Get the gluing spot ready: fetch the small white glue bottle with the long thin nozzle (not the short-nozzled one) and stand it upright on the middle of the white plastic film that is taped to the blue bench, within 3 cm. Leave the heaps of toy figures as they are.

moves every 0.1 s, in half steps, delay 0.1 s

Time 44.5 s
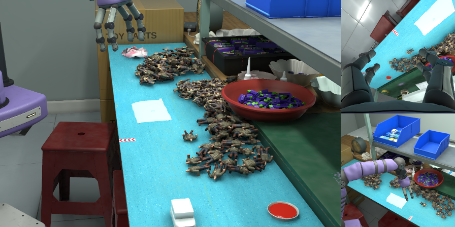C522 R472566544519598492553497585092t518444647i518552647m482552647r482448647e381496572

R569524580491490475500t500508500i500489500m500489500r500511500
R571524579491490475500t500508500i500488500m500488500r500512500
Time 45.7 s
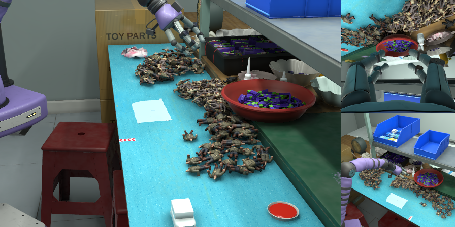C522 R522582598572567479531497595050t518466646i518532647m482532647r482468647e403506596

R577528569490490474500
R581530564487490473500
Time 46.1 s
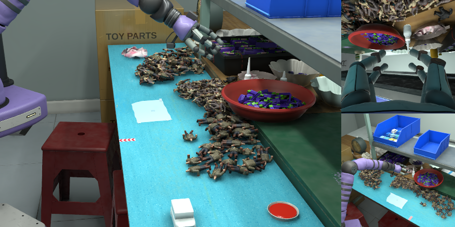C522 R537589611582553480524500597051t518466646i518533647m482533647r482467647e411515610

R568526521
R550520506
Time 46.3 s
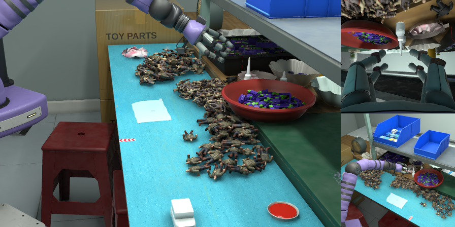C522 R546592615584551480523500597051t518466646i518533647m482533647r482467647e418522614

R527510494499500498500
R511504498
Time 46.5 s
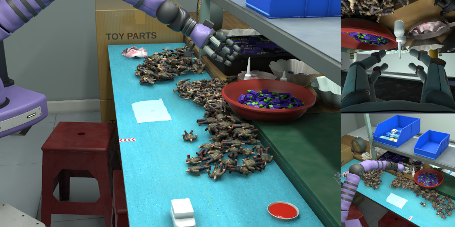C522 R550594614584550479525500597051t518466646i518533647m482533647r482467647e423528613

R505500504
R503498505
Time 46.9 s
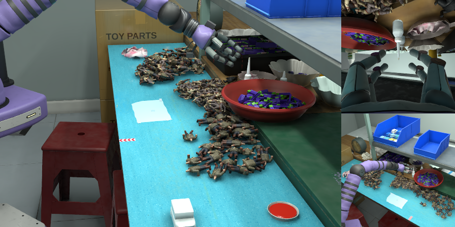C522 R551595615584550480523500597051t518466646i518533647m482533647r482467647e424529613

hold
R500500493
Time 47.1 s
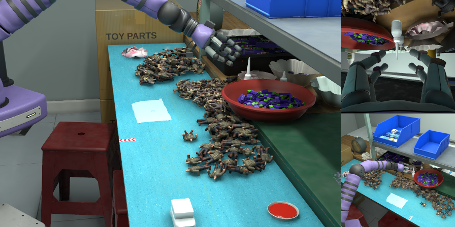C522 R551595616584550480523500597051t518466646i518533647m482533647r482467647e424529614

R500498493
R501498490
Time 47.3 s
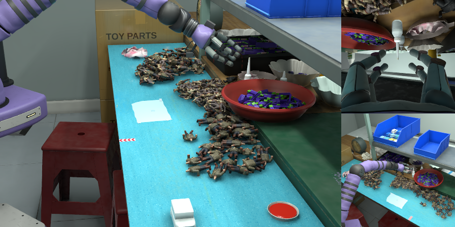C522 R551595615584550480523500597051t518466646i518533647m482533647r482467647e424529614

R499498491
hold
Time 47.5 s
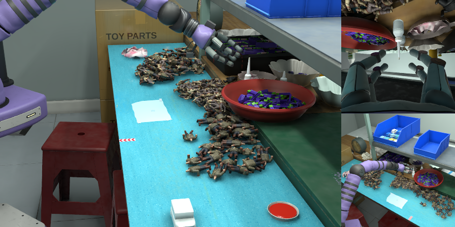C522 R551594614584550480523500597051t518466646i518533647m482533647r482467647e424529613

hold
R500500500
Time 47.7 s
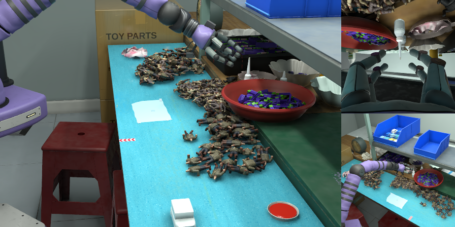C522 R551594614584550480523500597051t518466646i518533647m482533647r482467647e424529613

hold
hold
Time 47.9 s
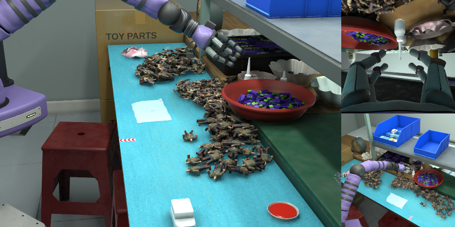C522 R551594614584550480524500597051t518466646i518533647m482533647r482467647e424529613

hold
hold
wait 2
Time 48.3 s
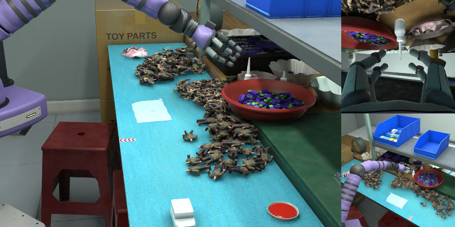C522 R551594614584550480524500597051t518466646i518533647m482533647r482467647e424529613

hold
hold
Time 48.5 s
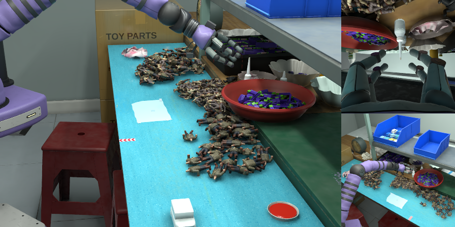C522 R552595613584550480524500597051t518466646i518533647m482533647r482467647e424529613

hold
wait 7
R510504501t500501500i500499500m500499500r500501500
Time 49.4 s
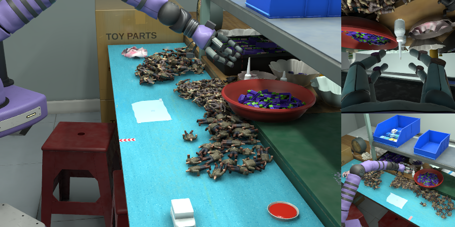C522 R551594614584550480524500597051t518466646i518533647m482533647r482467647e424529613

R522512499t500506500i500493500m500493500r500507500
R535522493t500512500i500488500m500488500r500512500
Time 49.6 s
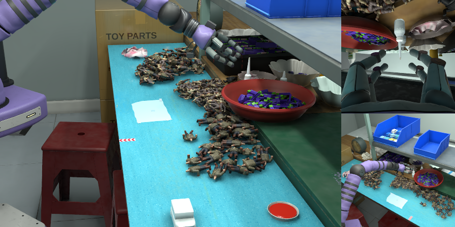C522 R552595614584550480523500597050t518466646i518533647m482533647r482467647e425530613

R543526494t500512500i500488500m500488500r500512500
R543524494t500501500i500497500m500497500r500503500
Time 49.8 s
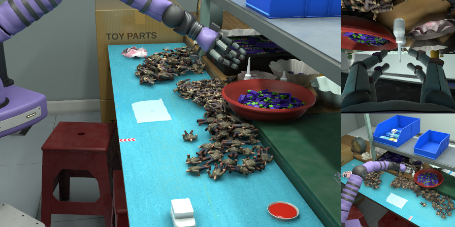C522 R556597613584550480524500597039t518472646i518527647m482527647r482473647e428534611

R534518494t500504499i500493498m500493498r500507498
R522510499t500501500i500499500m500499500r500501500
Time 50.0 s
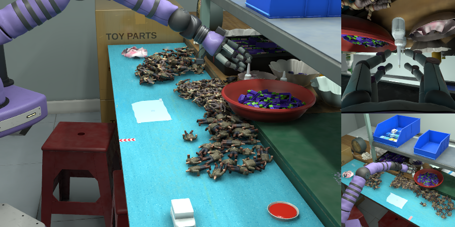C522 R561600612584550479524500597028t518477646i518522647m482522647r482478647e432539609

R513506499t500505499i500494499m500494499r500506499
Rt500504499i500495499m500495499r500505499
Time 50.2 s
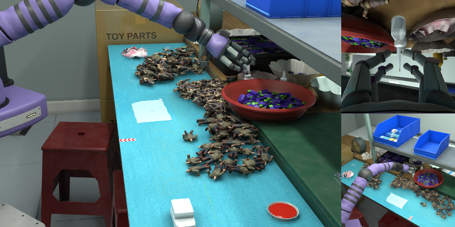C522 R564601612584550480524500597025t518479646i518520646m482520646r482480646e434543608

R502500499t500499500i500501500m500501500r500499500
Rt500502500i500497499m500497499r500503499
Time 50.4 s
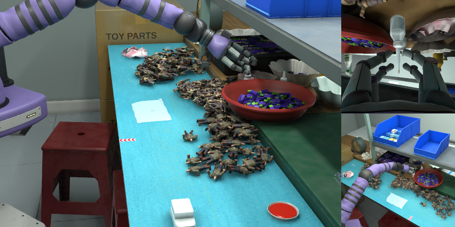C522 R564602612584550480523500597019t518481645i518516645m482516645r482484645e434544608

Rt500500501i500502501m500502501r500498501
Rt500501500i500498500m500498500r500502500
Rt500502499i500496499m500496499r500504499
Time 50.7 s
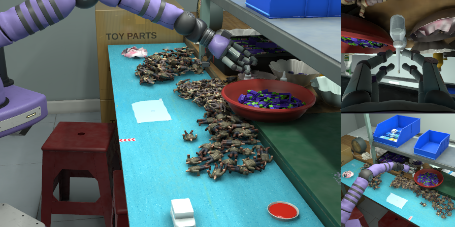C522 R564602612584550480523500597019t518481646i518517646m482517646r482483646e435544608

R498500501t500500501i500502501m500502501r500498501
R499500505t500499501
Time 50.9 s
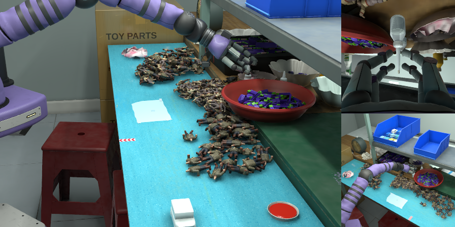C522 R564602612584550480523500597017t518482646i518515645m482515645r482485645e434544608

R500498507
R499498505
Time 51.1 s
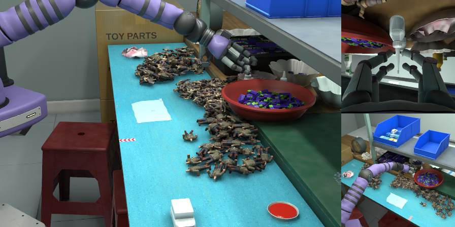C522 R564602613584550480523500597021t518481647i518518647m482518647r482482647e434544608

hold
hold
